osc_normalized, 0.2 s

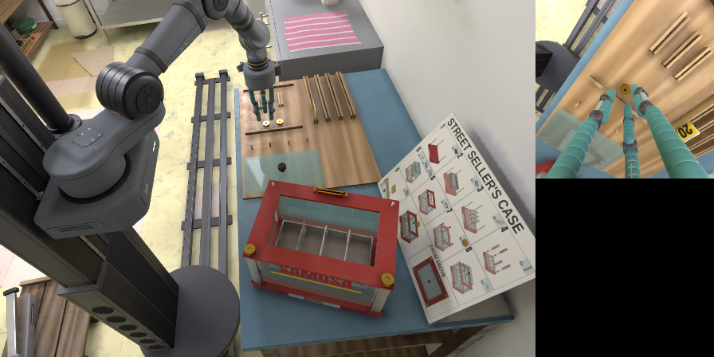R 428 458 64, 0 -1 -100, 9 100 -1, 37. Base. Camera 441 -501 875, -3 63 -77, 99 -8 -10

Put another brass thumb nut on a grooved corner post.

[0.006, -0.004, -0.100, 0.019, -0.003, 0.000, 0.43, 0.000, 0.000, 0.000]
